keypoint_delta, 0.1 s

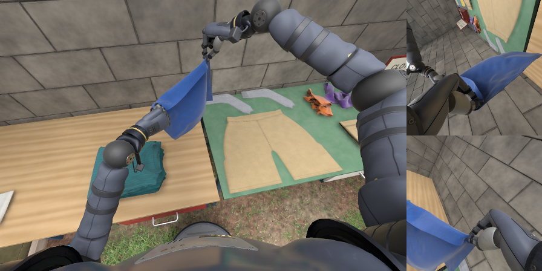R 11 292 549, -28 94 20, -76 -35 55, 0, tips 14 39 125, 17 51 125, 6 45 63, -10 43 56, -22 42 51. L -168 411 398, -28 22 94, -96 -1 -28, 0, tips 13 -39 125, 17 -48 125, 7 -45 62, -10 -43 56, -22 -42 51. Base. Head -5 55. Camera 1597, 0 82 57, 100 0 0

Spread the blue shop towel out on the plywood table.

R502510499503501502503501502t506535483i507467481m500499501r500500500l501499500 L489486505508525496509525495t506463481i507531481m500500500r500500500l501500500 B500500500 E501500
